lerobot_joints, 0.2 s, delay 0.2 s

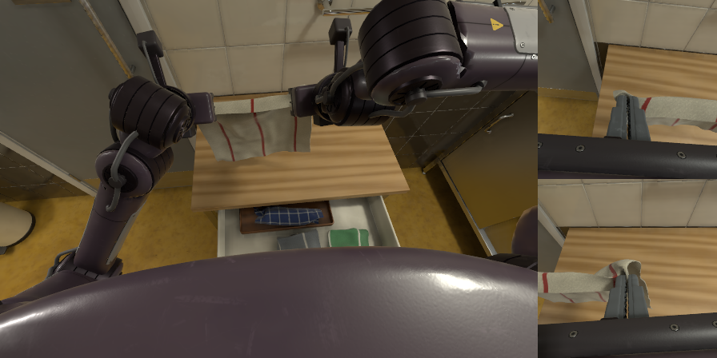R joints 106 48 -89 137 -84 -32 172, 482 -126 454, 75 8 -65, 11 -99 0, 2. L joints 21 21 -32 139 4 -104 34, 482 110 451, 75 1 -66, 0 -100 -1, 2. Torso joints 768. Base. Camera 120 -8 785, 47 -5 -88, -11 -99 0
{"right_j1.pos": 106.1, "right_j2.pos": 48.4, "right_j3.pos": -89.0, "right_j4.pos": 137.4, "right_j5.pos": -84.3, "right_j6.pos": -32.3, "right_j7.pos": 171.7, "right_grip.pos": 2, "left_j1.pos": 21.0, "left_j2.pos": 21.4, "left_j3.pos": -32.4, "left_j4.pos": 138.5, "left_j5.pos": 4.3, "left_j6.pos": -104.5, "left_j7.pos": 33.8, "left_grip.pos": 2, "t1.pos": 767.6, "forward.pos": 0.0, "left.pos": 0.0, "turn_left.pos": 0.0}

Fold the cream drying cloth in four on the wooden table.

{"right_j1.pos": 104.4, "right_j2.pos": 48.8, "right_j3.pos": -89.8, "right_j4.pos": 139.6, "right_j5.pos": -84.4, "right_j6.pos": -32.2, "right_j7.pos": 173.5, "right_grip.pos": 3, "left_j1.pos": 17.9, "left_j2.pos": 23.0, "left_j3.pos": -33.3, "left_j4.pos": 140.5, "left_j5.pos": 4.6, "left_j6.pos": -104.7, "left_j7.pos": 35.3, "left_grip.pos": 3, "t1.pos": 767.4, "forward.pos": 0.0, "left.pos": -0.1, "turn_left.pos": 0.0}
